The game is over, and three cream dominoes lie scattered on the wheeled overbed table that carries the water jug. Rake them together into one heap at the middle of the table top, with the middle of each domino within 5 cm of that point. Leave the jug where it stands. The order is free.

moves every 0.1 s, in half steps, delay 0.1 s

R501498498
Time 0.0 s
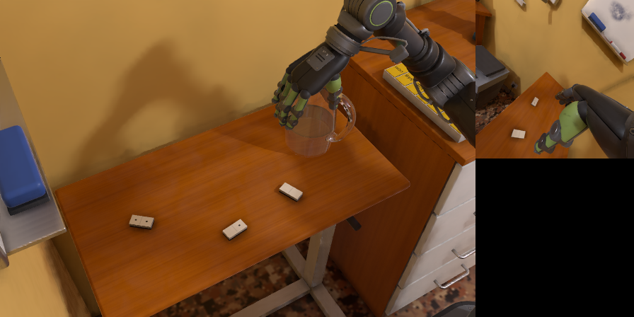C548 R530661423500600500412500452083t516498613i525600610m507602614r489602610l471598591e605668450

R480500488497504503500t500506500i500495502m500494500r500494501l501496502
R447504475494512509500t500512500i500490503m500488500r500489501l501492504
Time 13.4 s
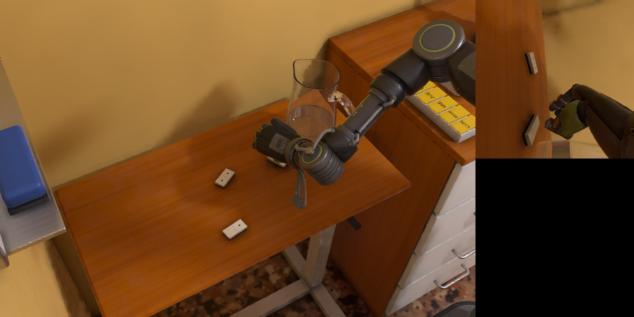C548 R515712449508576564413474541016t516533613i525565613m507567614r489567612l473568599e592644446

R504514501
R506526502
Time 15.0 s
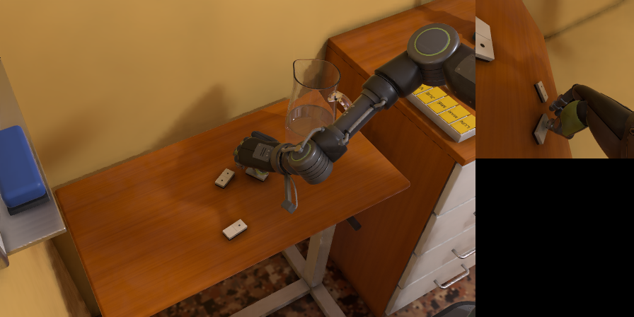C548 R501717437493590544409476535015t514535613i525565613m507567614r489567612l473568599e588645444

R461510469481490507500t510495502
R473508476486492505500
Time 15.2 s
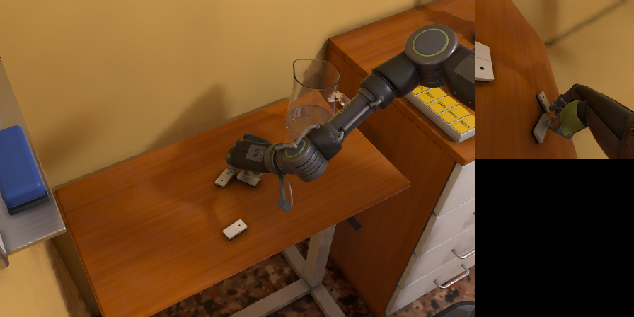C548 R497717434489592537409476533015t517535613i525565613m507567614r489567612l473568599e587645443

R485498486t508494502
R493486488496496501500
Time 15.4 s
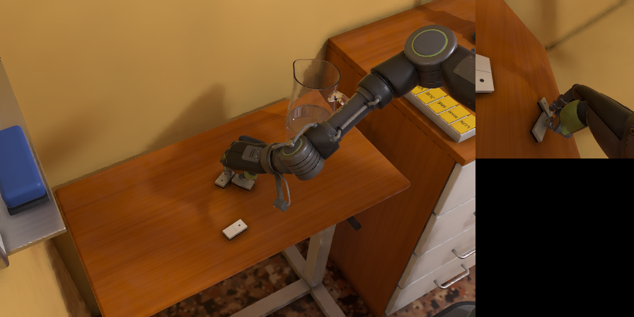C548 R495716433488593535408476532015t519535613i525565613m507567614r489567612l473568599e587645443

R497466479498490501500t505493501
R502450461496482501500t502495501
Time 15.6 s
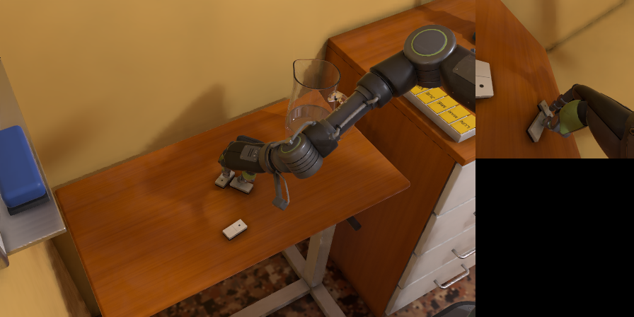C548 R495714431488593533408477530019t524531614i525565613m507567614r489567612l473568599e588645444

R504452441494472500500t494501500
R503470426492466498500t493504499
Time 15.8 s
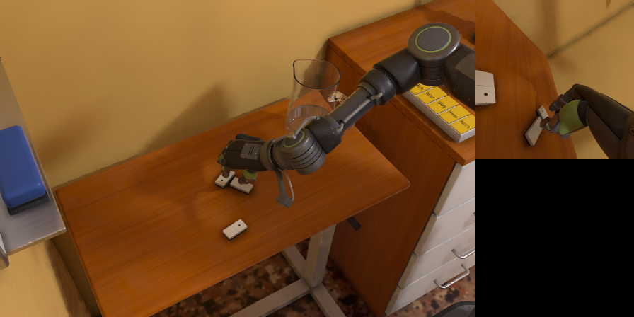C548 R495709426485594530405477523021t523529615i525566613m507567614r489567612l473568599e590645445

R503488420492462498500t493504499
R502494418494462498500
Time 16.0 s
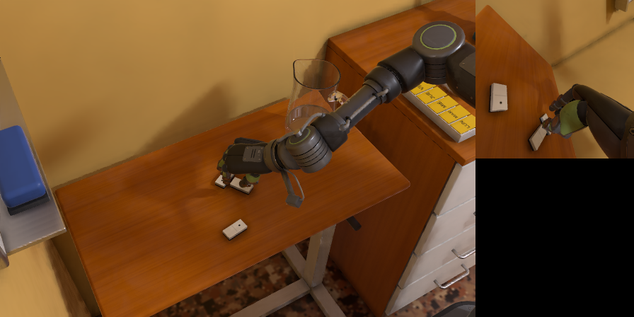C548 R495708419482595526403478512018t518532614i525566613m507567614r489567612l473568599e591645446

R504496416494460500500
R504498416493460502500
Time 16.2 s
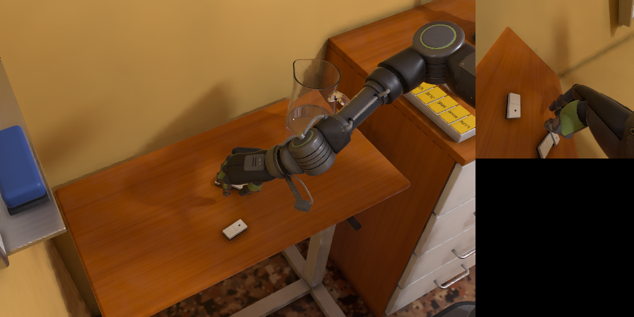C548 R495708411479595522402479500017t516533614i525566613m507567614r489567612l473568599e591645445

R503500418493460502500
R503500418495460503500
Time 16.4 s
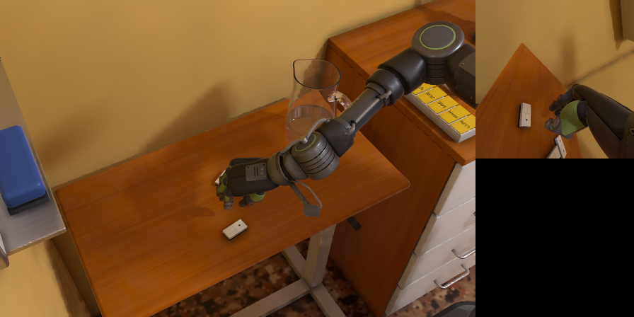C548 R495708403476595517403478487017t516533614i525566613m507567614r489567612l473568599e590645445

R503498418497460503500
R505498419497460505500
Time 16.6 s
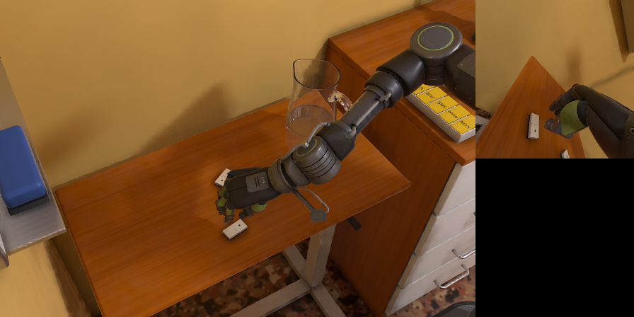C548 R495708395473595513406477475017t516533614i525566613m507567614r489567612l473568599e589645445

R505498429497466505500
R503498443497472505500
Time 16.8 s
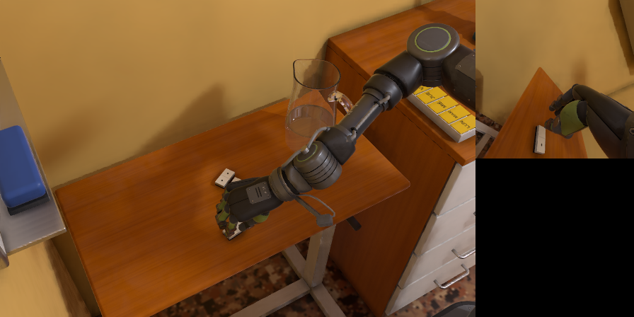C548 R496708388470595508410475464017t516533614i525566613m507567614r489567612l473568599e587645444

R501498467
hold
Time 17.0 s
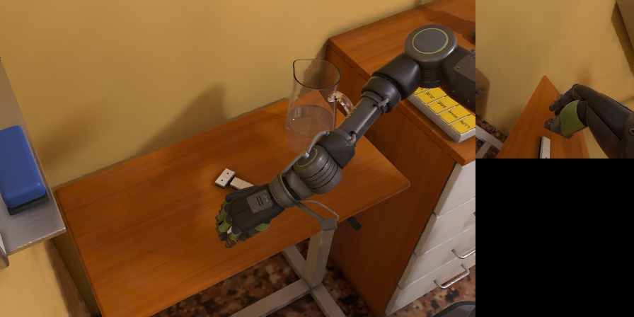C548 R496708384468595505413473458017t516533614i525566613m507567614r489567612l473568599e586645443

hold
R502498499500500500500
hold
R499510498507500498500
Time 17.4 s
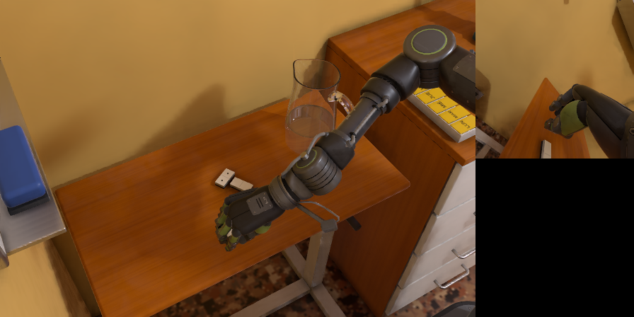C548 R496708384468595505413473458017t516533614i525566613m507567614r489567612l473568599e586645443

R494530498517502492500
R492546498526504486500
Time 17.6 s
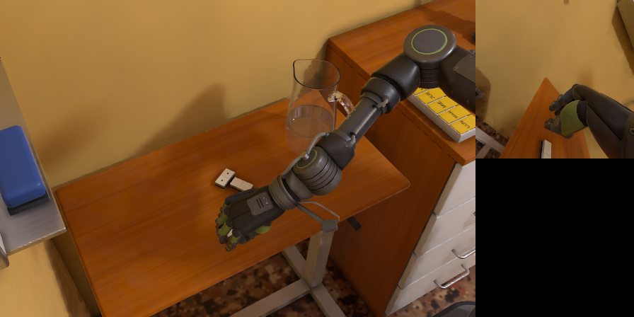C548 R496709384469595507413475457017t516533614i525566613m507567614r489567612l473568599e584645442

R491552502529508485500
R494546509526508486500
